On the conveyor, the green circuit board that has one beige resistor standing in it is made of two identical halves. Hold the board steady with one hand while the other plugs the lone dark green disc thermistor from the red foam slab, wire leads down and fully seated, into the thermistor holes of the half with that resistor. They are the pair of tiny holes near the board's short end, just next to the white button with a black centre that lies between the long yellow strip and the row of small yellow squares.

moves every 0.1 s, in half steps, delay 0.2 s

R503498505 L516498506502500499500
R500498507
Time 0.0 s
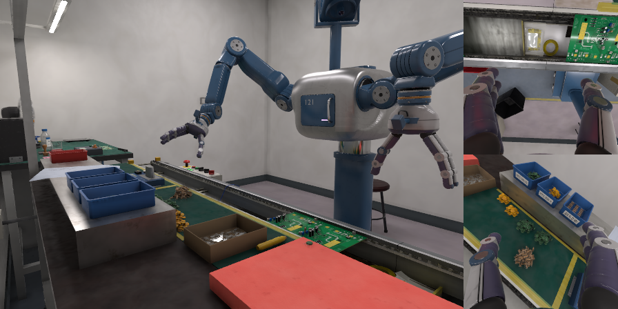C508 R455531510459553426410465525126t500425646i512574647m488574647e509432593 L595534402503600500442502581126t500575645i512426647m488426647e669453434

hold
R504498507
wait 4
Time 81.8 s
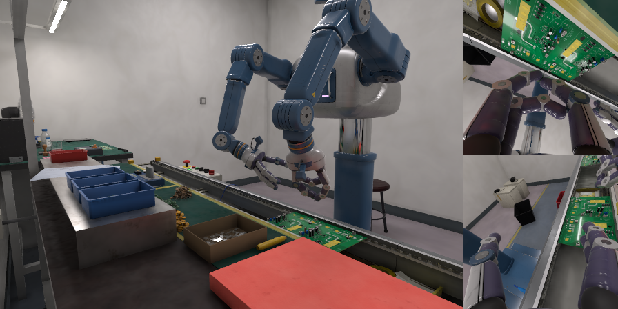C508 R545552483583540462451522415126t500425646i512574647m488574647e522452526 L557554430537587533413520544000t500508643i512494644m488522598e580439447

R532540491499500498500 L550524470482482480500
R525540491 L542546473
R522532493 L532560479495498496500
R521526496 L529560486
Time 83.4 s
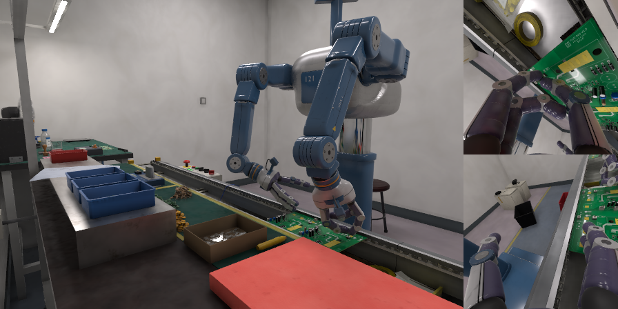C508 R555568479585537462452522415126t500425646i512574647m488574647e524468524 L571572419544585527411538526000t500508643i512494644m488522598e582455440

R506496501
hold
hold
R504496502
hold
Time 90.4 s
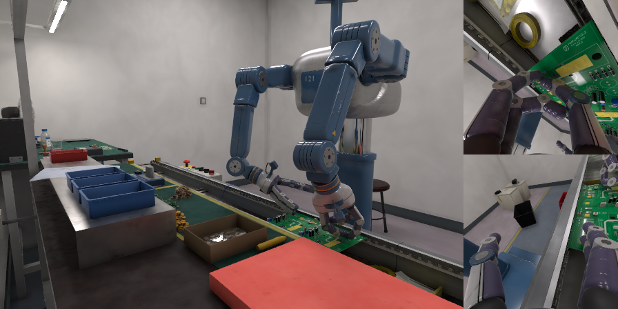C508 R555570480585537462452522415126t500425646i512574647m488574647e523470525 L571574419544586527411538525000t500508643i512494645m488522598e582457440

hold
L504498502
L504500502
hold
hold
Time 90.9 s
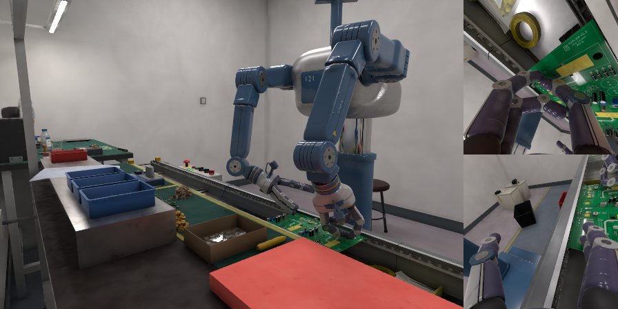C508 R555570480585537462452522415126t500425646i512574647m488574647e523470525 L571574420544586527411538525000t500508643i512494645m488522598e582457440

hold
hold
L506498501
hold
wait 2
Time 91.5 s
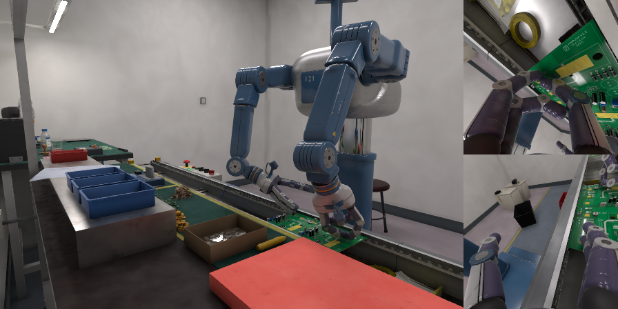C508 R555570480585537462452522415126t500425646i512574647m488574647e523470525 L571574420544586527411538525000t500508643i512494644m488522598e582457440

L504498502
L504500502
hold
hold
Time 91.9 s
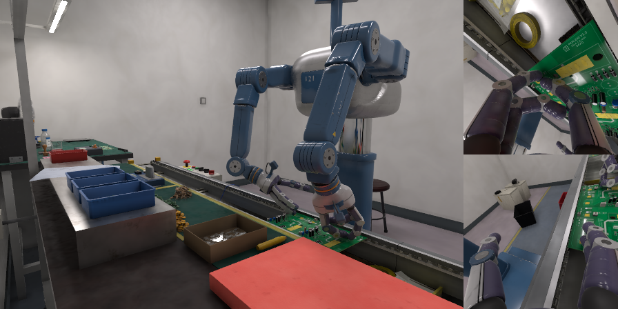C508 R555570480585537462452522415126t500425646i512574647m488574647e523470525 L571575420544585527411538525000t500508643i512494645m488522598e582458440

L506500501
hold
hold
hold
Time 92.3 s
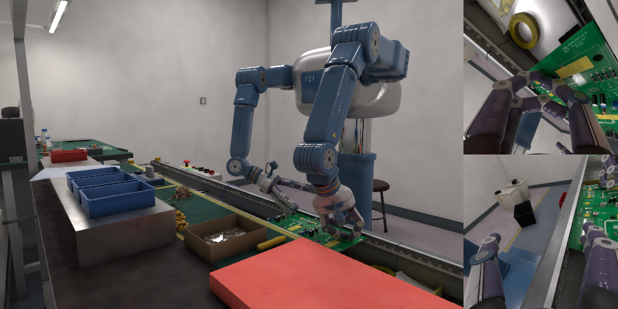C508 R555570480585537462452522415126t500425646i512574647m488574647e523470525 L571575419544585527411538525000t500508643i512494644m488522598e582458440

L504498502
hold
hold
hold
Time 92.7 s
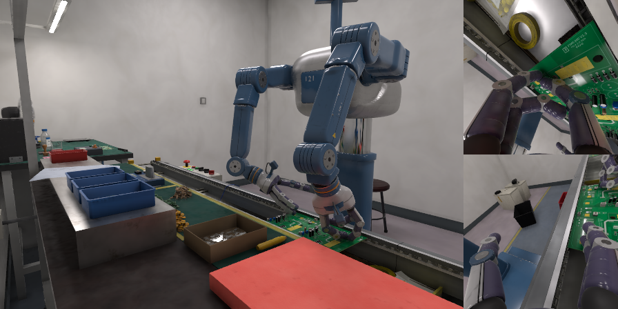C508 R555570480585537462452522415126t500425646i512574647m488574647e523470525 L571575420544585527411538525000t500508643i512494645m488522598e582458440

L506500501
hold
Li500502500
Li500503500
Li500504499
Li500506499
Li500506498
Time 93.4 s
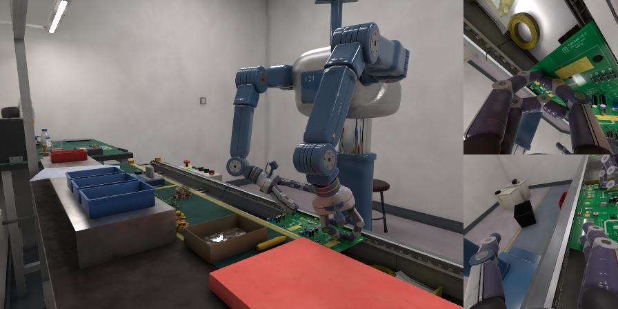C508 R555570480585537462453522415126t500425646i512574647m488574647e523470525 L571575419544586527411538525000t500507643i512494645m488522598e582458440

Li500507497
L506498501
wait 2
L504498502
Lt500505500i500504499
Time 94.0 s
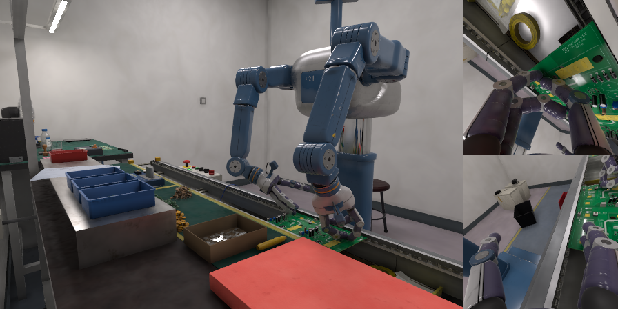C508 R555570480585537462452522415126t500425646i512574647m488574647e523470525 L571575419544585527411538525000t500508643i512495645m488522598e582458440

Li500502500
Lt500505500i500500501
Rm500501499 Lt500505500i500498502
Lt500505500i500496502
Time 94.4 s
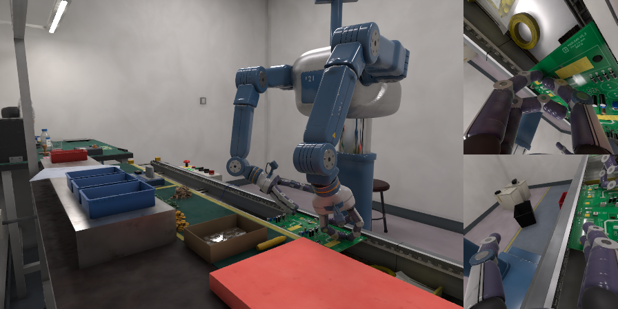C508 R555570480585537462452522415126t500425646i512574647m488574647e523470525 L571575419544586527411538525000t500512643i512495645m488522598e582458440

Li500494503
Lt500505500i500493502
Rm500501500 Li500494501
Lt500505500i500498500
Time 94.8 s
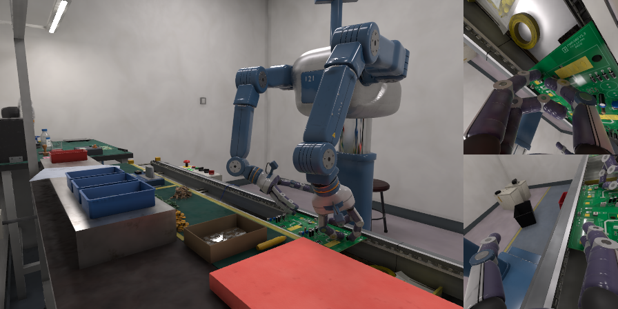C508 R555570480585537462453522415126t500425646i512574647m488574646e523471525 L571575419544586527411538525000t500515642i512490648m488522598e582458440

Lt500505500i500503499
hold
Lt500505500i500504499
Lt500504500
Lt500504499
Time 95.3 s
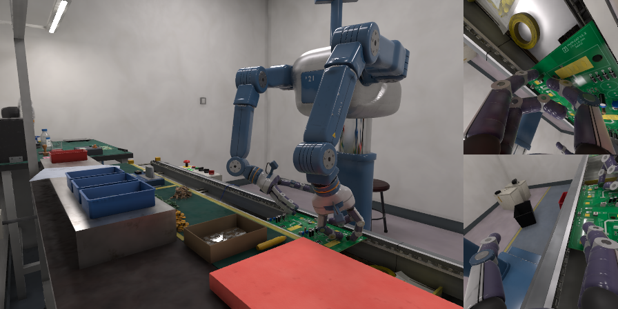C508 R555570480585537462452522415126t500425646i512574647m488574646e523470525 L571575419544586527411538525000t500518640i512491647m488522598e582458440

L506494501t500504499i500501499
L506488501t500502499i500502498
L504482502t500498499i500501499
Rm500501500 L505482504t500495499
L502486506t500495499i500499501
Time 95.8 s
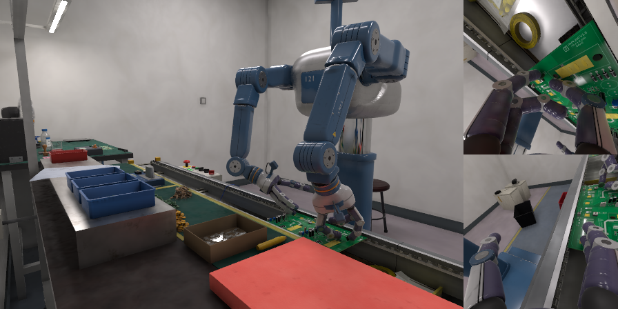C508 R555570480585537462452522415126t500425646i512574647m488574647e523470525 L571574419544586527411538525000t500522639i512493646m488522598e582456440

L498490508
L496494512t500498500
L495496515t500498500
hold
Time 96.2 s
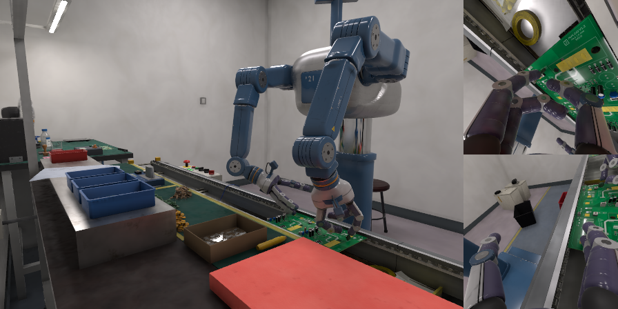C508 R555570480585537462452522415126t500425646i512574647m488574647e523470525 L570571421544586527411538525000t500517638i512492646m488522598e582454441

hold
hold
hold
L504500502
Rm500501499
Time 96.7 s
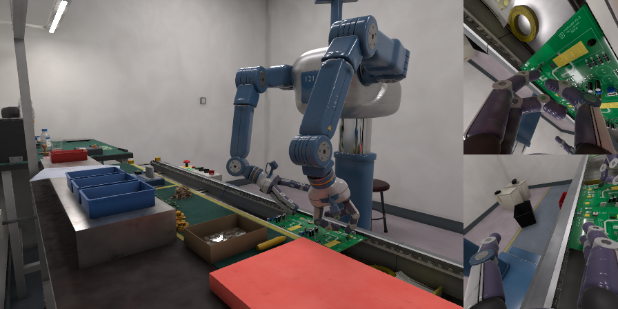C508 R555570480585537462452522415126t500425646i512574647m488574647e523470525 L569571422544586527411538525000t500515638i512492647m488522598e581454441

L504500502
L506500501
L506500501
hold
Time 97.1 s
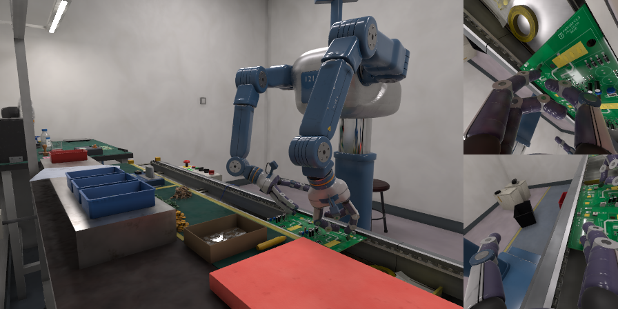C508 R555570479585537462452522415126t500425646i512574647m488574646e523470525 L569572422544585527411538525000t500515638i512492647m488522598e581454441

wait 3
Rm500501500
Li500500501
hold
hold
R501484502 L506486501t500510492i500485482m500474526
R495468503 L506470501t500520494i500475479m500452536
R485456510m500499500 L506452501t500523503i500464500m500439543
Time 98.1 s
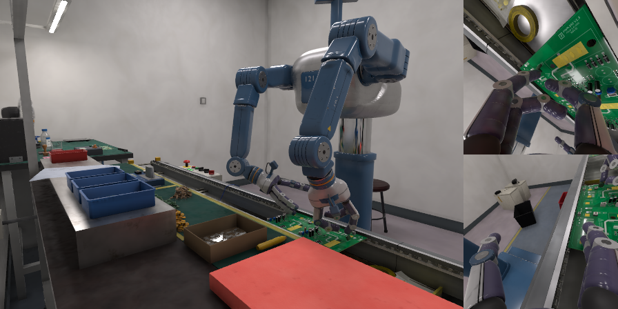C508 R555570480585537462452522415126t500425646i512574647m488574646e523469525 L569571422544585527411538525000t500515638i512492647m488521598e581454441

R475450516 L506440501t500534512i500458512m500436527
R469450518 L509436499t500537512i500456514m500444513
R464450519 L512434500t500530507i500468505m500462503
R464452519 L513436498t500518502m500480499
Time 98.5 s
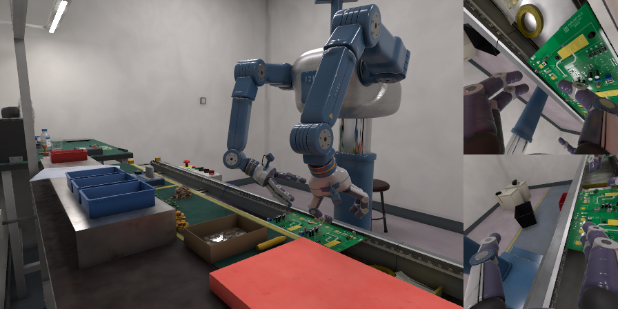C508 R550561482585538462452522415126t500425646i512574647m488574647e521460526 L569561422544586527411538525077t500547643i512451644m488454646e584443441

R466456518 L513438498t500511499
R475464514 L512452500
R485474510 L510466501t500503499
R494486506
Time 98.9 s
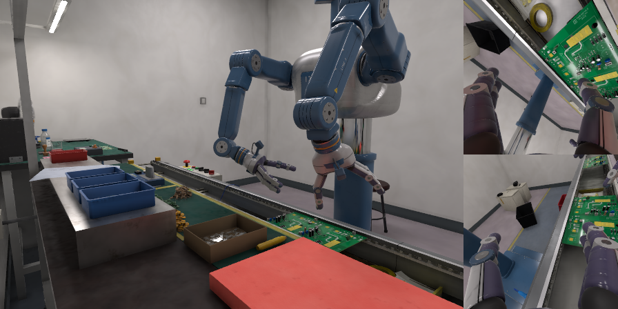C508 R542552485585537462452522415126t500425646i512574647m488574647e517453530 L571548421544586527411537525126t500573646i512426647m488426647e588433442

L506494501
R504498499
hold
hold
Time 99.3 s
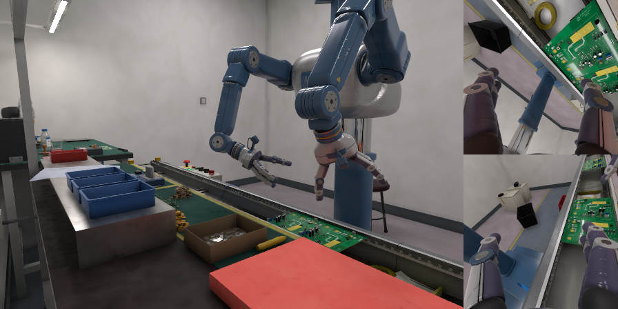C508 R540550486585537462452522415126t500425646i512574647m488574647e517452530 L571546421544586527411538525126t500575645i512426647m488426647e589432442

hold
L506498501
hold
hold
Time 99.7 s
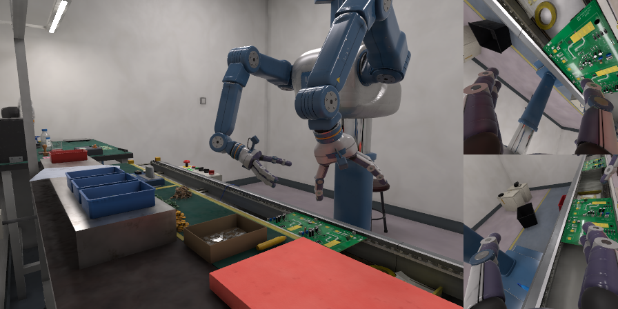C508 R540550486585537462452522415126t500425646i512574647m488574647e517452530 L571546421544586527411538525126t500575645i512426647m488426647e589432442

hold
hold
hold
hold
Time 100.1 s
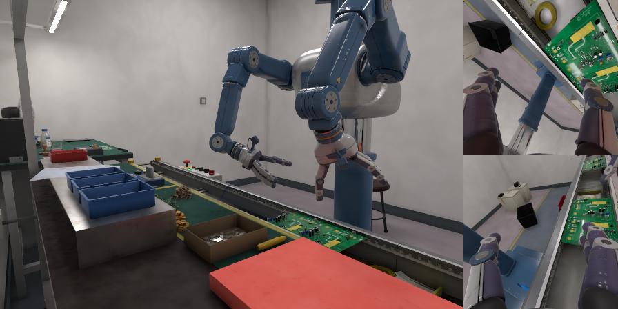C508 R540550486585537462452522415126t500425646i512574647m488574647e517452530 L572546421544585527411538525126t500575645i512426647m488426647e589432442

hold
hold
hold
hold
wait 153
done
